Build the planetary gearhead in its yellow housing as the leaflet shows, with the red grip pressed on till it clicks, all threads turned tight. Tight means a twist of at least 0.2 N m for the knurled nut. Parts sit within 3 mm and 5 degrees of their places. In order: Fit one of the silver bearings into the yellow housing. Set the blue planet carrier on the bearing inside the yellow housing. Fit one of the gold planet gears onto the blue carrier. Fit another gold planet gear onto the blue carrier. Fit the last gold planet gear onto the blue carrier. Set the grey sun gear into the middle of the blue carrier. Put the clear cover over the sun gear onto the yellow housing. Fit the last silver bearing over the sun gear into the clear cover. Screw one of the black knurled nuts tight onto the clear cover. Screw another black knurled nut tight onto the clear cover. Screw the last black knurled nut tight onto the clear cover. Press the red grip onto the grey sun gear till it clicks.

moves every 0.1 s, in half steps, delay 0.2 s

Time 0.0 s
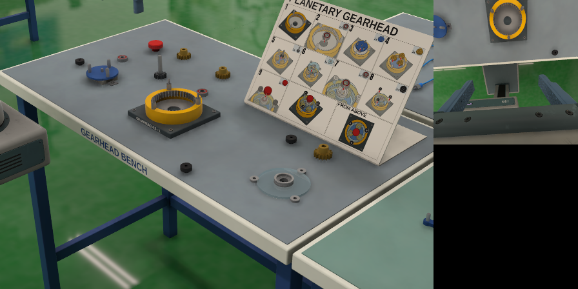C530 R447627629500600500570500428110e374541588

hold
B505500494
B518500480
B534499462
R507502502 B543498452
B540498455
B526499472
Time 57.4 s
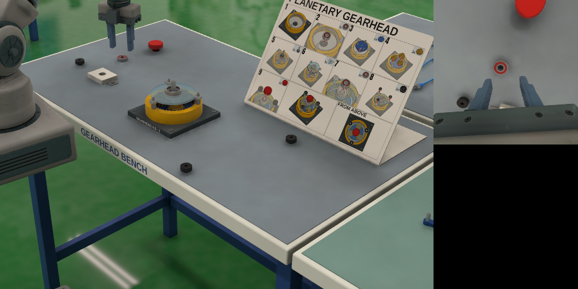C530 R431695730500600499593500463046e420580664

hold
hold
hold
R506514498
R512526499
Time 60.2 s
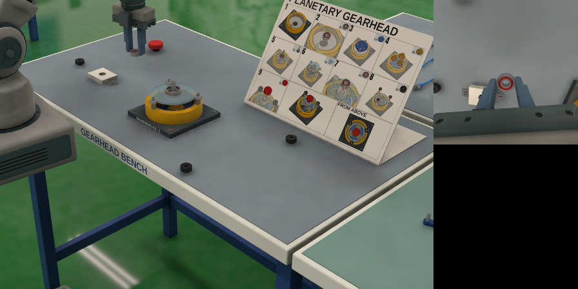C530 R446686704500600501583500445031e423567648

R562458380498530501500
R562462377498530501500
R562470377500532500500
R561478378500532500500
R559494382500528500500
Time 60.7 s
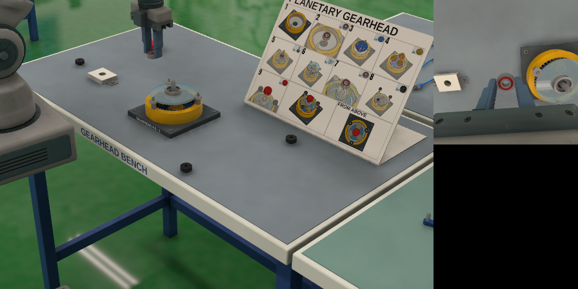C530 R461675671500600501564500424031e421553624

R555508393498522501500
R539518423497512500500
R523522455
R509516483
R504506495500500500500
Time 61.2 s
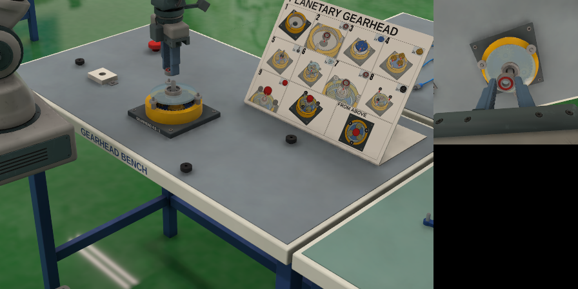C530 R472676648500600500551500414031e424552615

hold
hold
R500500503
hold
hold
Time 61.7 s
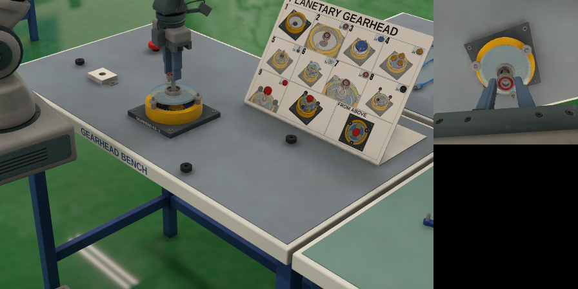C530 R473677647500600500551500414031e425552615

R498500501
hold
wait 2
R500506500
R501514502
R501518502
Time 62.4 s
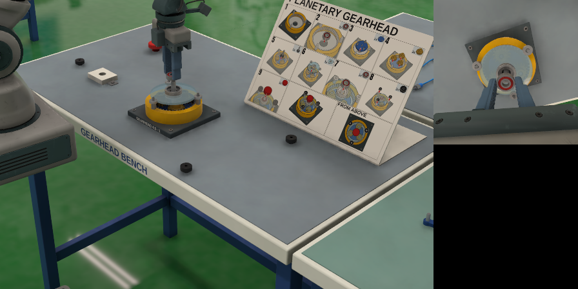C530 R472677648500600500551500414031e425552615

R500516500
R499518498
R499524498
R500528500
R500526500
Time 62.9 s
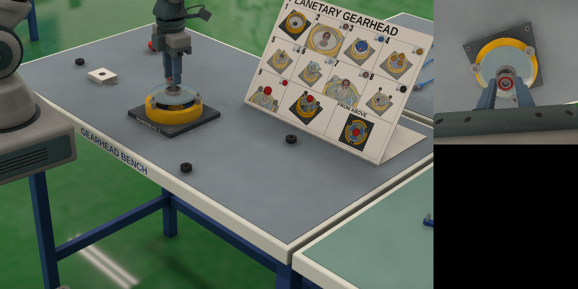C530 R472682648500600500551500414031e428554617

R500516500
hold
hold
R500504500500500500515
hold
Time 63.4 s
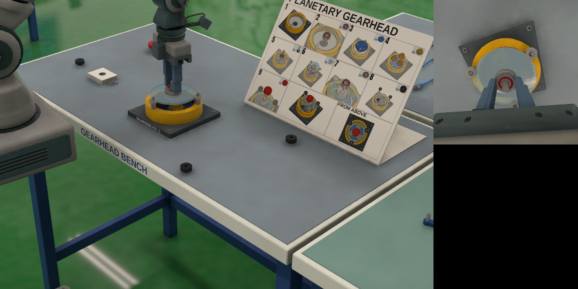C530 R472686648500600500551500414031e430556619

hold
R500502500
hold
hold
hold
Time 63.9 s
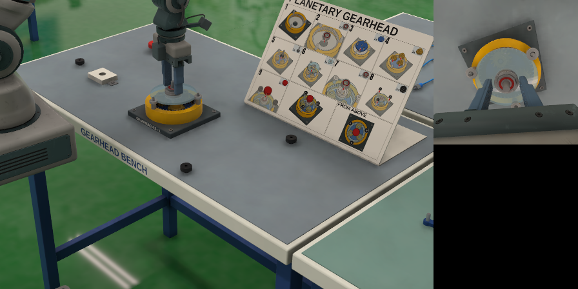C530 R472686648500600500552500414046e430556619

hold
hold
hold
R500500497
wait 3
R500478500
R497456502
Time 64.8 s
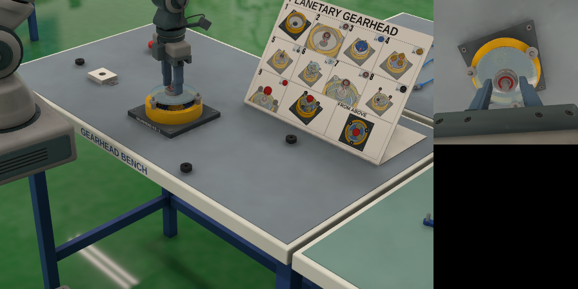C530 R472686648500600500551500414046e430556619

R486440515500494500500
R467446533500486500500
R442466562500472500500
R417488586500460500500
R402506599500454500500e481502532
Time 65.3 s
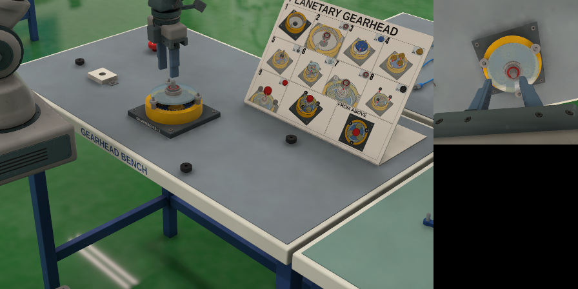C530 R468675652500600500557500418046e423551616

R400514603500458500496
R399520602500462500500
R400524603501466502500
R401528601501466502500
R402528599501468502500
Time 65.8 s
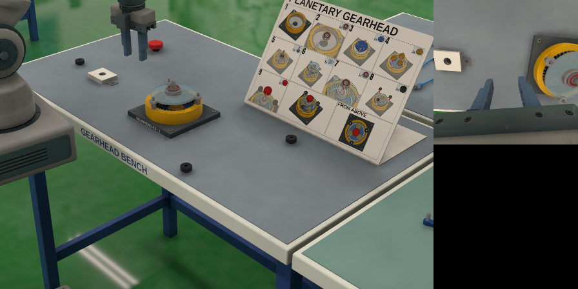C530 R445677677501600500582499443042e417552625

R402530599500468500500
R401534601500466500500
R402538599500464500500
R405538597500466500500
R410540593503470500500
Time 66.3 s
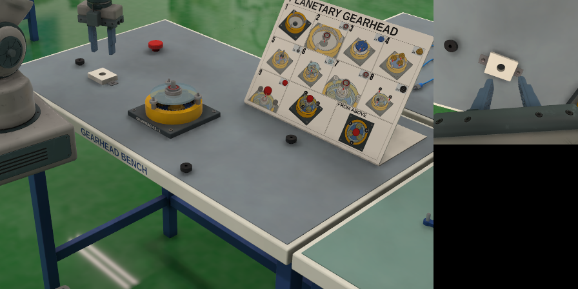C530 R421685702500600499595500469042e414559643

R417540586503476500500
R436534564500484500500
R457524543500494500500
R480514520
R495504506
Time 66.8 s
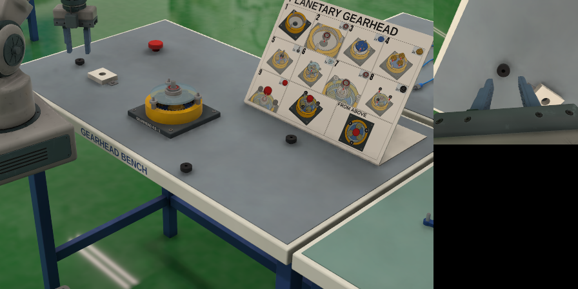C530 R402695723500600499599500489042e408572661

hold
hold
hold
R507516500
R514530499
R514540499
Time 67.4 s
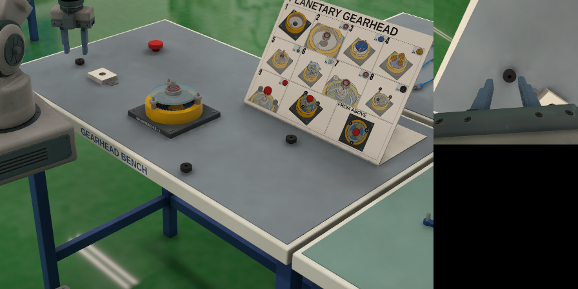C530 R401696725500600500599500489042e407574664

R507534500
R499522498
R497508500500500500460
R500502500500500500460
R502500499500500500470
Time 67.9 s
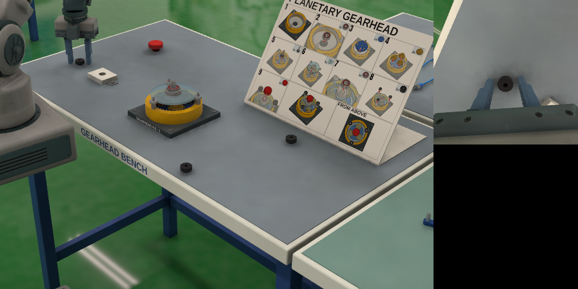C530 R402703725500600500599500489042e408578667

hold
hold
R500500500
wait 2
R507488492
R518476484500496500500
R541460464500480500500
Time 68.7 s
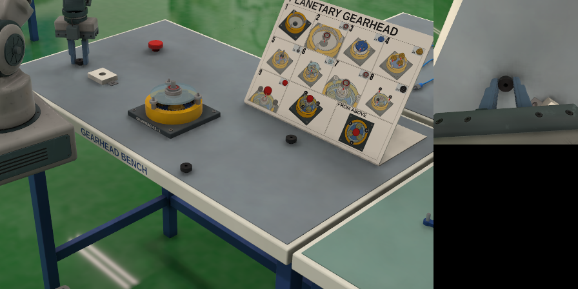C530 R403703724500600500599500489025e408578667

R562454446500460500500
R581448428500432500500
R592448420500412500500
R596450415500404500500
R596454415499404498500
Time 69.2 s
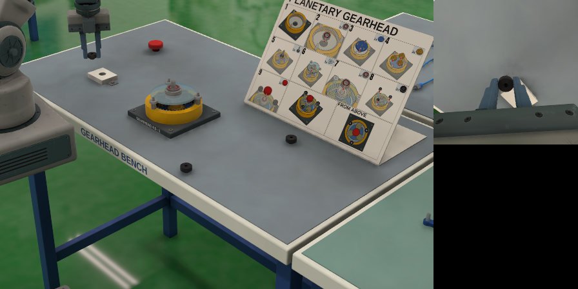C530 R416693712500600500597500523025e416570656

R596458415499404498500e567476399
R597462413499406498500
R600468414500406500500
R601472411500404500500
R601480411499398498500
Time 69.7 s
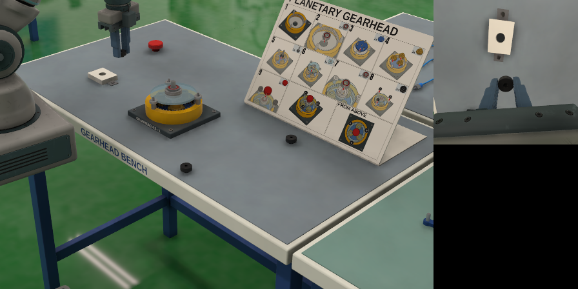C530 R441681688500600500542500591025e435562625

R601488411499396498500
R594502416499410498500
R584514426500430500500
R558522448500460500500
R533524470
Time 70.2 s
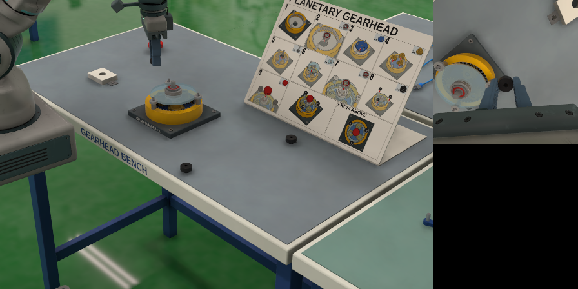C530 R464680667500600500466500594025e446564602

R513516490
R505506496
hold
hold
hold
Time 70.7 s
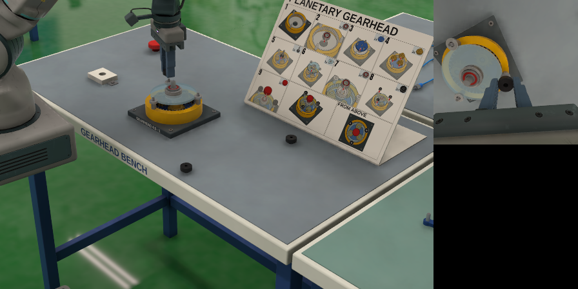C530 R469683663500600500460500592025e449567599

R501508502
R503514500
R503518500
R501514502
R498508501
hold
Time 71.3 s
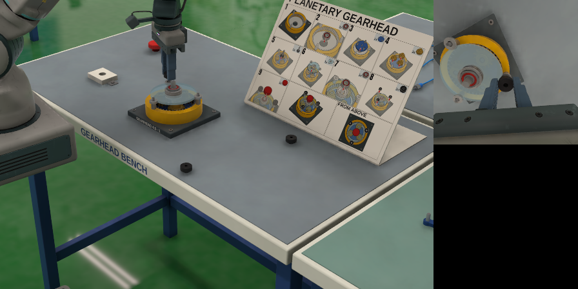C530 R469685663500600500460500592025e450568600

hold
R500502500500548500500
R500502500500594500500
R500502500500622500500
R499502498500624500500
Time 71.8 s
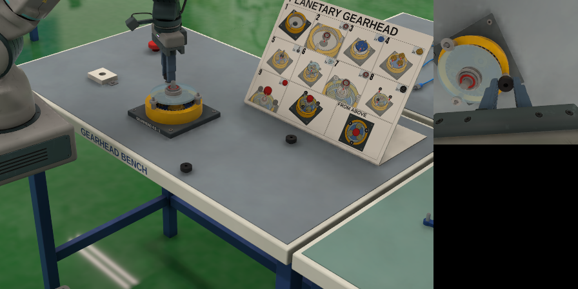C530 R469686663500600500479500598025e448566603

R499502498501624502500
R499502498501624502500
R500502500501624502500
R500502500500624500500
R500502500500624500500
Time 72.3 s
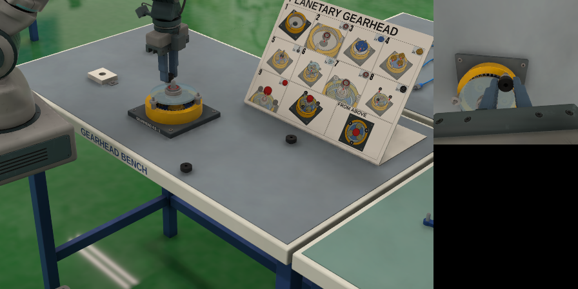C530 R469686663500600500575500566025e440561613

R498502501501624502500e476492528
R498502501501624502500
R498502501501624502500
R498502501501624502500
R498502501501624502500
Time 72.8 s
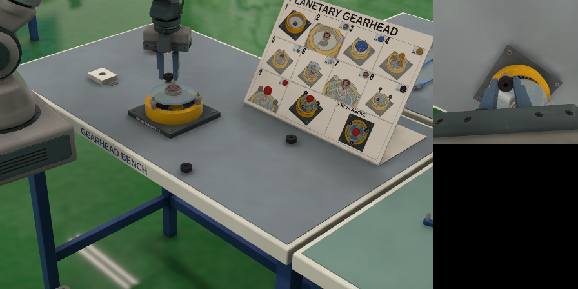C530 R469686663500600500597500476025e435559619

R498502501501624502500
R500502503503624500500
R500502503503624500500
R501502502503624500500
R501502502503624500500
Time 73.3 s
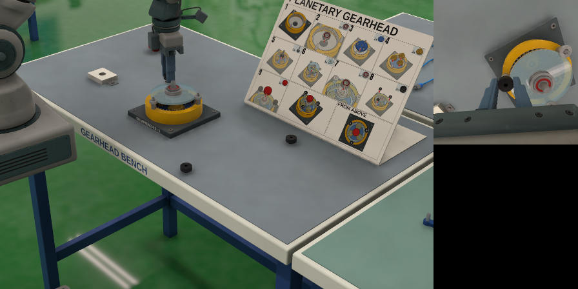C530 R469686663500600499515499401025e427558629

R501502502503624500500
R501502502503624500500
R501502502503624500500
R501502502502624499500e481504527
R501502502502622499500
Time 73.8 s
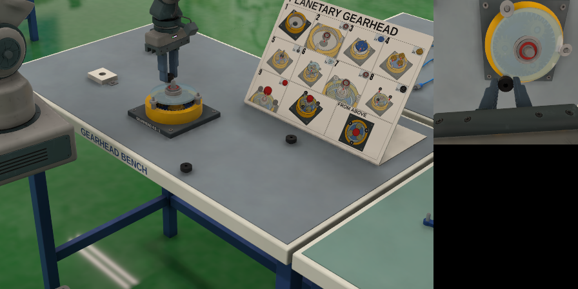C530 R469686663500600499421499439025e421559637

R501502502502622499500
R501502502502616499500
R501502502502578499500
hold
hold
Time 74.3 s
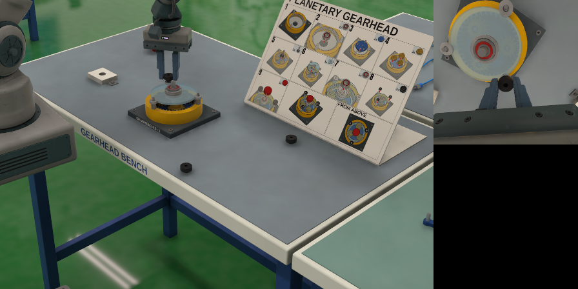C530 R469686663499600500407500536025e416561644

hold
R500502500500450497513
R499502498500400497500
R500502497499372498500
R502500499500370500500
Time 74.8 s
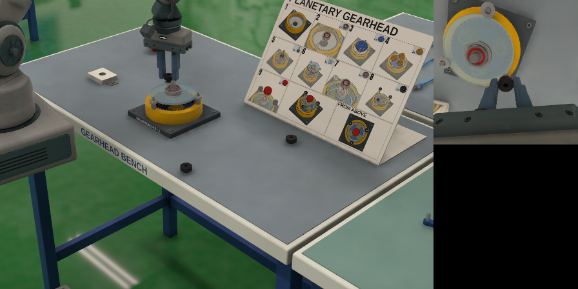C530 R469686663500600500406500533038e416560644

R500500500500370500500
R500500500500370500500
R499500498499370498500
R500500500499372498500
R500500500500372500500
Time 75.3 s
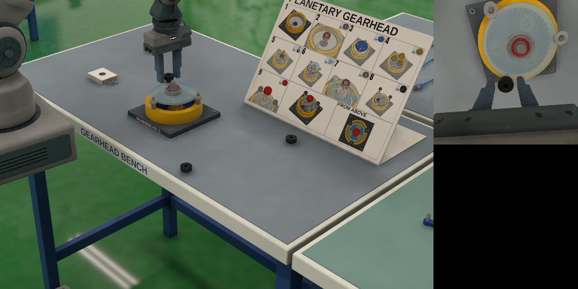C530 R469687663500600500429500430038e423558635

R500500500500372500500
R500500500500370500500
R500500500499370498500
R500500500499372498500
R500500500500372500500
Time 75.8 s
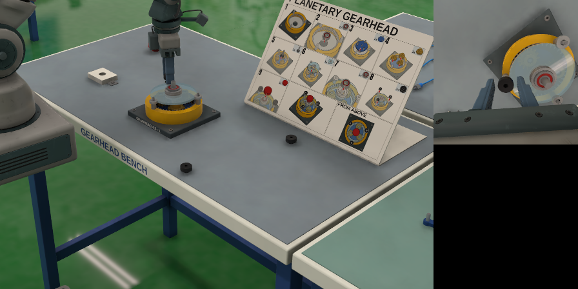C530 R469687663500600500532500405038e429558627

R500500500498370501500
R502500499499370498500e534510462
R500500500499372498500
R500500500500372500500
R500500500500372500500
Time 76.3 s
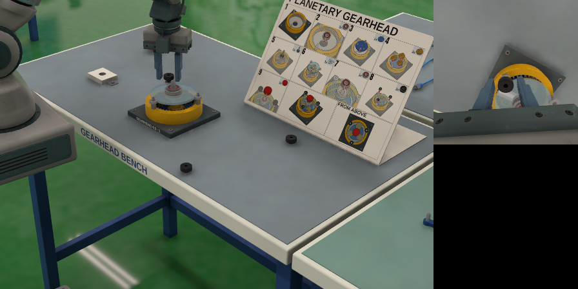C530 R469687663500600500600500498038e438560616

R500500500500370500500
R499500498499370498500
R500500500499372498500
R500500500500372500500
R500500500500388500463
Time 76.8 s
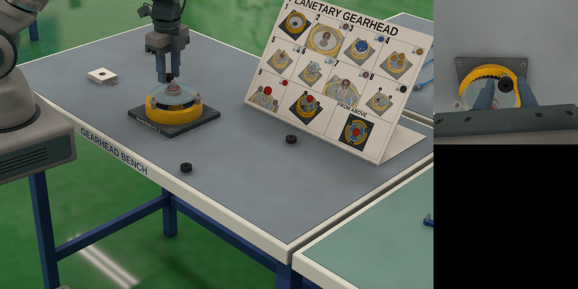C530 R469686663500600500555500583038e444563609

R502500499500470500500
R498500501500562500500
R500500500500618500500
R498500501501630502500
R498500501501632502500
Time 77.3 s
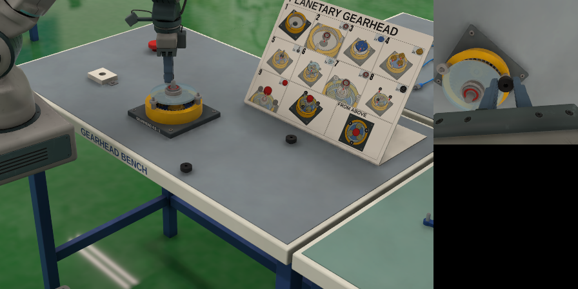C530 R469687663500600500510500600025e447565605

R498500501500630500500
R498500501500630500500
R500500500501630502500
R500500500501630502500
R500500500501628502500
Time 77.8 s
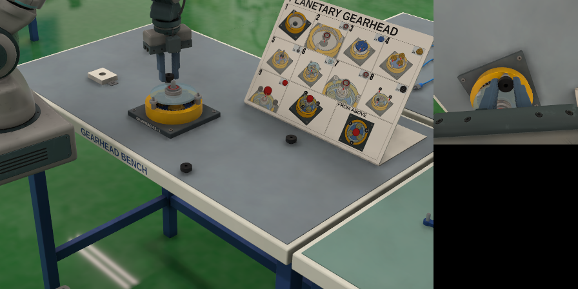C530 R469687663500600500594500535025e439561615

R500500500501628502500
R500500500501630502500
R500500500501630502500e477498525
R500500500501630502500
R500500500503630500500
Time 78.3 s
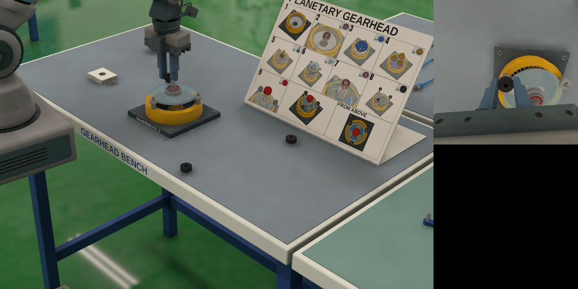C530 R469687663500600500572500431025e432559624

R500500500503628500500
R500500500503628500500
R500500500503630500500
R500500500502630499500
R500500500502628499500
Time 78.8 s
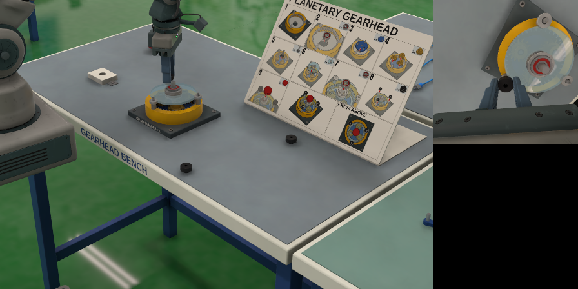C530 R469687663500600500470500405025e425558632

R500500500502628499500
R500500500502630499500
R500500500502630499500
R499500498502620499500e478506527
R499500498502578499500
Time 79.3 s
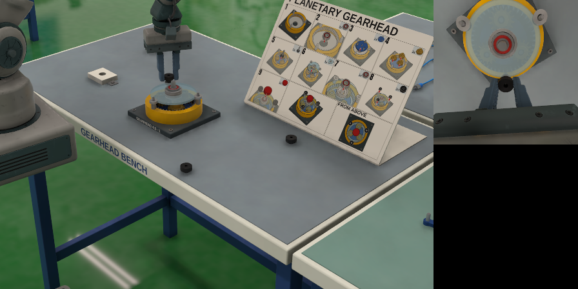C530 R469687663500600500401500486025e418560640

R499500498502534499500
hold
hold
R499500498500448500513
R500500500499398498500
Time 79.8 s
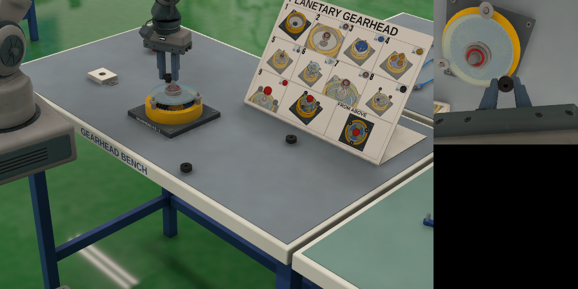C530 R469687663500600500410500543025e416561644

R502500499499370498500
R501500502500370500500
R500500500500372500500
R500500500500372500500
R500500500499370498500
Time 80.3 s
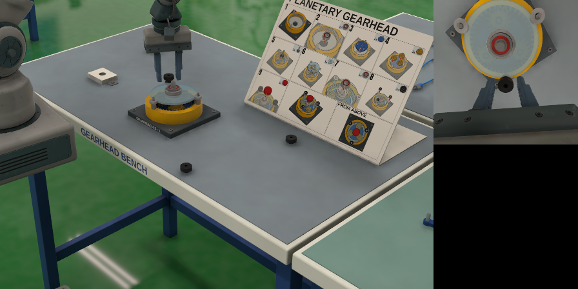C530 R469687663500600500405500468038e420559638

R500498500499370498500
R500498500500370500500
R500500500500372500500
R500502500500372500500
R500500500499372498500
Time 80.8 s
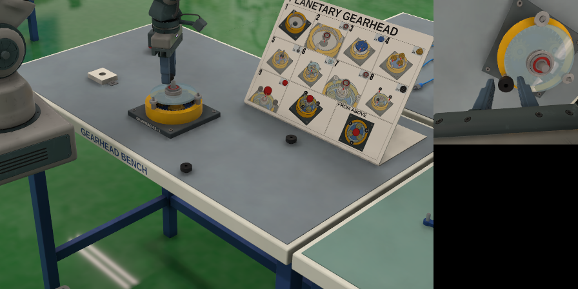C530 R469687663500600500488500401038e426558630

R499500498499370498500
R500500500499370498500
R500500500498370501500
R500500500498372501500e535510461
R502500499500372500500
